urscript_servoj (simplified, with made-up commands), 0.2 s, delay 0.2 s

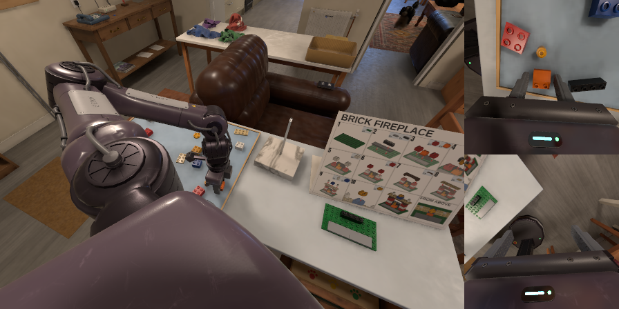R joints -23 142 32 101 -76 43 138, 472 -302 353, 3 -2 -100, -9 -100 1, 110. L joints 91 98 -119 127 -67 -16 -115, 272 380 25, 0 0 -100, 78 63 0, 46. Torso joints 768. Base. Head 54 50. Camera 99 63 634, 37 51 -77, 81 -59 0
right: servoj([-0.3942, 2.4711, 0.5670, 1.7648, -1.3289, 0.7519, 2.4055])
right: rq_move(0)
left: servoj([1.5915, 1.7019, -2.0785, 2.2135, -1.1706, -0.2866, -2.0126])
left: rq_move(147)
set_torso([0.768])
set_base([0.000, 0.000, 0.0000])
set_head([0.9411, 0.8809])

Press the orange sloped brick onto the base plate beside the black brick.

left: servoj([1.5910, 1.7010, -2.0766, 2.2145, -1.1726, -0.2847, -2.0106])
left: rq_move(240)
set_base([0.000, 0.000, -0.0002])
set_head([0.9400, 0.8805])
